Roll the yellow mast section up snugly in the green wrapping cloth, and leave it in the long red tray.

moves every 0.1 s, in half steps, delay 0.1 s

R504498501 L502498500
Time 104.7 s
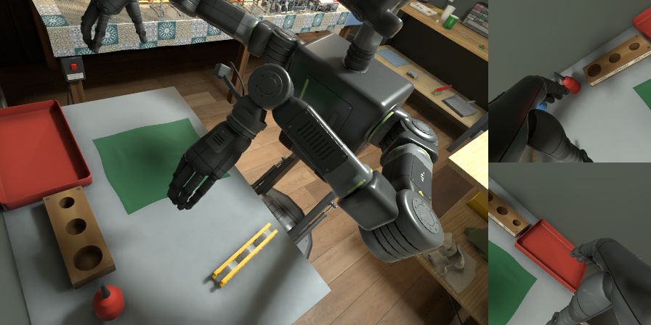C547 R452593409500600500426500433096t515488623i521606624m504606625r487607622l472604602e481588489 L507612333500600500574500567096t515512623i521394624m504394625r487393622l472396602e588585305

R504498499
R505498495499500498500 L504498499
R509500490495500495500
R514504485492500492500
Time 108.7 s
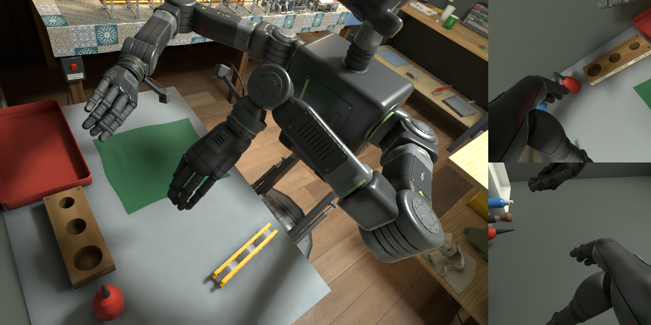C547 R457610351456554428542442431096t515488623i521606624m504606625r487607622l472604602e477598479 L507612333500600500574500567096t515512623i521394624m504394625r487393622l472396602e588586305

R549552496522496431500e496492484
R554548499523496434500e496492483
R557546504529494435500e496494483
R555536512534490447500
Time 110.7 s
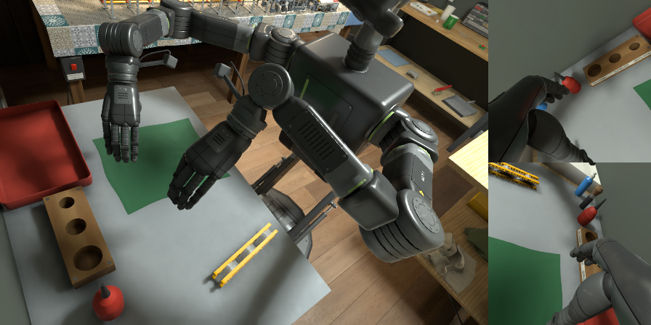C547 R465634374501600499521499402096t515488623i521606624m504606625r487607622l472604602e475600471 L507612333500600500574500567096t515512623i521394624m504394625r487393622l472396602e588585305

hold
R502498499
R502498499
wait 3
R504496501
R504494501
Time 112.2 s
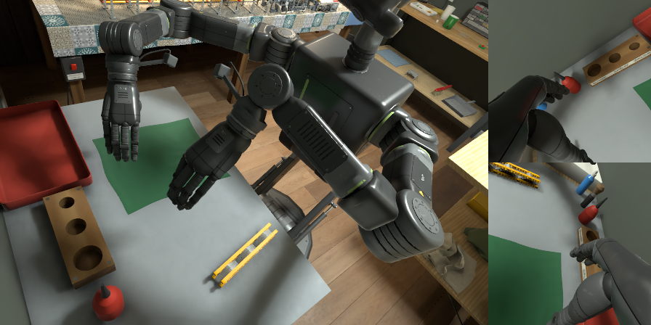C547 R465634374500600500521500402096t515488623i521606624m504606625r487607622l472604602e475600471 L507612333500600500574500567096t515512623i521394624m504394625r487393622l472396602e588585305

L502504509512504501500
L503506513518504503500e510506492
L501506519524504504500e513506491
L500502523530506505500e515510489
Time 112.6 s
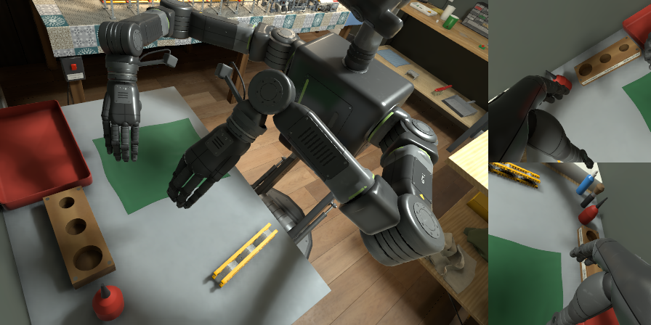C547 R465634374500600500521500402096t515488623i521606624m504606625r487607622l472604602e475600471 L507613336499599511576494565096t515512623i521394624m504394625r487393622l472396602e589587304

L501500527535506507500e518516488
L502496532541506508500e522516487
L504492534548506508500e524518486
L503482536553504511500e529520485
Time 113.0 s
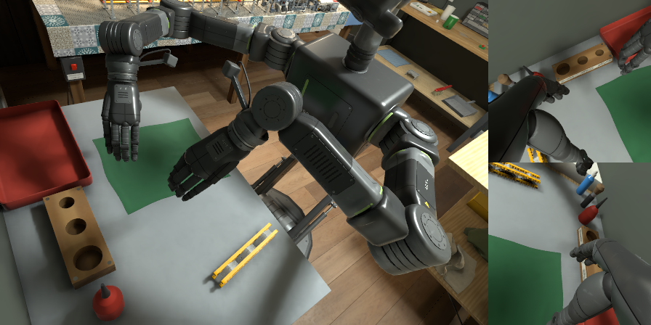C547 R465634374500600500521500402096t515488623i521606624m504606625r487607622l472604602e475600471 L506613343495593537579481558096t515512623i521394624m504394625r487393622l472396602e593589302

L504470534559502513500e531522483
L504456532564500514500e533522484
L505446530569498513500e535522484
L504440534570494510500e532516488
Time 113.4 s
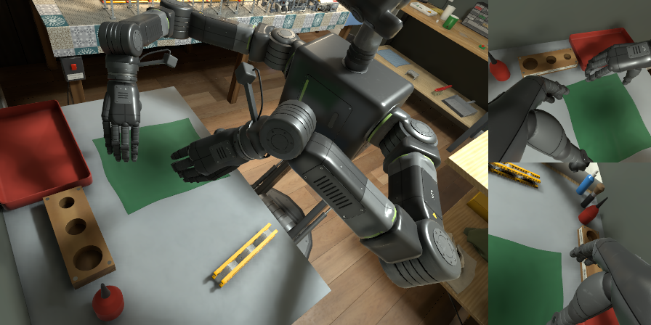C547 R465634374500600500521500402096t515488623i521606624m504606625r487607622l472604602e475600471 L506605352489567573583465545096t515512623i521394624m504394625r487393622l472396602e599593298

L506444543570492499500e520508493
L505450553573492490500e511498497
L503456554573490479500e507492498
L498456549575488472500e500488500
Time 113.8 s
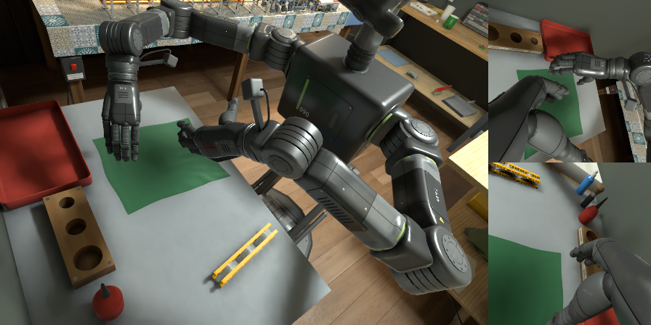C547 R465634374500600500521500402096t515488623i521606624m504606625r487607622l472604602e475600471 L507592363484522596579444526096t515512623i521394624m504394625r487393622l472396602e604595296

L493458537579484466500e504486499
L486460521580480461500e502486500
L480464505581478457500e502488500
L471474491580474452500e502488500
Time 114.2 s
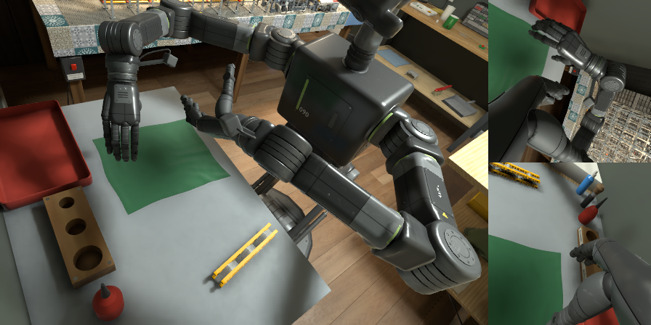C547 R465634374500600500521500402096t515488623i521606624m504606625r487607622l472604602e475600471 L502581369467466588556418489096t515512623i521394624m504394625r487393622l472396602e605591296

L463484474581470448500e502486500
L461500459580466446500e506484500
L458516446581462442500e506486500
L459524436583460441500e506488500
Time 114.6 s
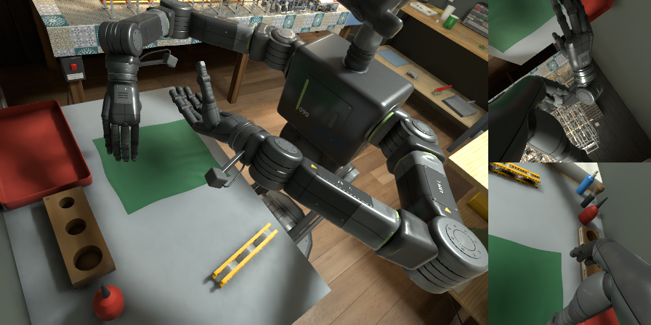C547 R465634374500600500521500402096t515488623i521606624m504606625r487607622l472604602e475600471 L492580359431445546530419449096t515512623i521394624m504394625r487393622l472396602e606588296

L461522432585460443500
L466518430586460446500
L474522433586460446500
L482532440586460446500
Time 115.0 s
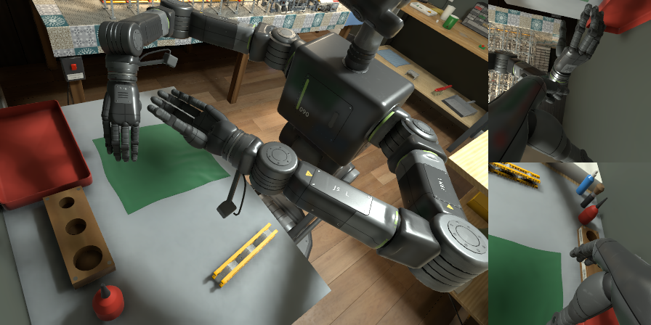C547 R465634374500600500521500402096t515488623i521606624m504606625r487607622l472604602e475600471 L484585344407463498522448418096t515512623i521394624m504394625r487393622l472396602e606586296

L491542448584462447500e498494501
L501554457581462448500e496502501
L511560464579462448500
L523560465572462450500
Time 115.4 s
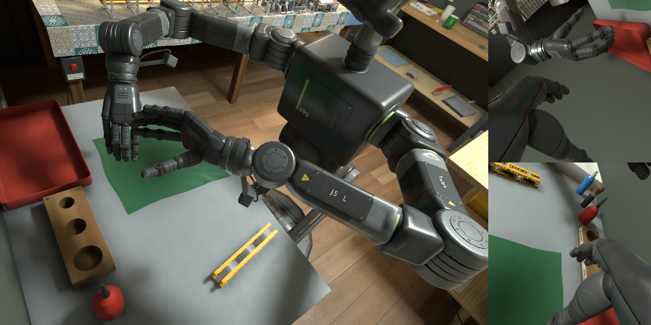C547 R465634374500600500521500402096t515488623i521606624m504606625r487607622l472604602e475600471 L482598332408514463537493407096t515512623i521394624m504394625r487393622l472396602e606584297

L538562456562460452500e512510495
L556564444549462455500e528532487
L573568442540468455500e537540485
L583564449537474454500e545540485
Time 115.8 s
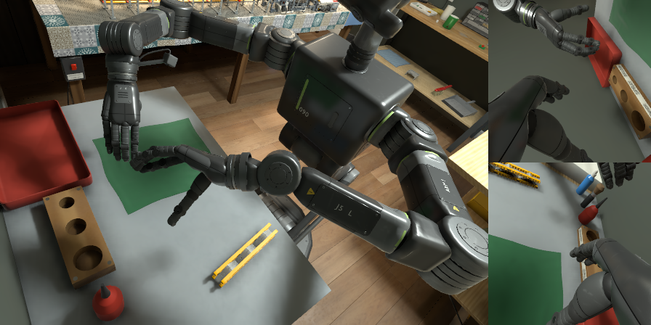C547 R465634374500600500521500402096t515488623i521606624m504606625r487607622l472604602e475600471 L494615320437565456565513425096t515512623i521394624m504394625r487393622l472396602e611588295

L590562463535482453500e542540488
L592554478532488456500e544534490
L591544490529494458500e539530493
L587534499526500461500e536528495
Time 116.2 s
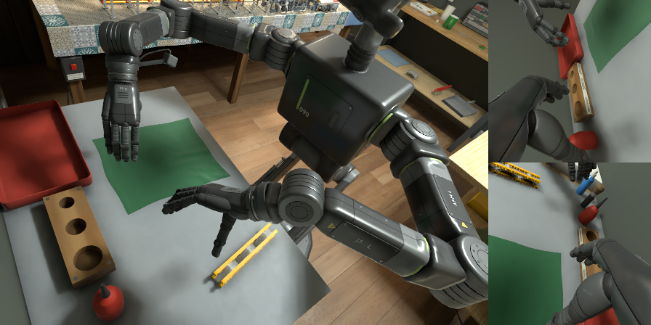C547 R465634374500600500521500402096t515488623i521606624m504606625r487607622l472604602e475600471 L514629315467590470576506435096t515512623i521394624m504394625r487393622l472396602e621596292

L583524505525502465500e534524496
L578518510524504471500e532520498
L572510510521506474500e527518499
L562506509518508478500e523514500
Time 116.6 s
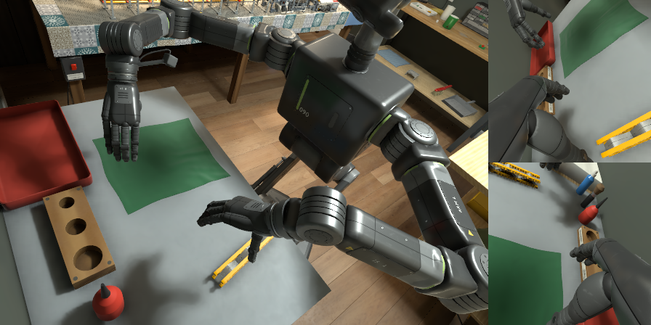C547 R465634374500600500521500402096t515488623i521606624m504606625r487607622l472604602e475600471 L530634317485598486575501434096t515512623i521394624m504394625r487393622l472396602e627599292

L553502509517508482500e518512501
L543498509514506487500e514510502
L535498509509506490500
L525498506506504491500
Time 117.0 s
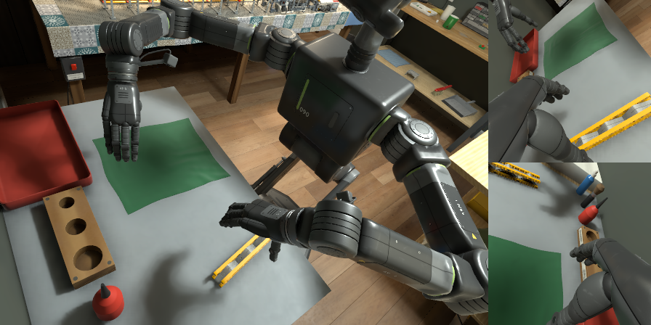C547 R465634374500600500521500402096t515488623i521606624m504606625r487607622l472604602e475600471 L542634320498600498571500430096t515512623i521394624m504394625r487393622l472396602e632602292

L516498504505502495500
hold
L504498501
hold
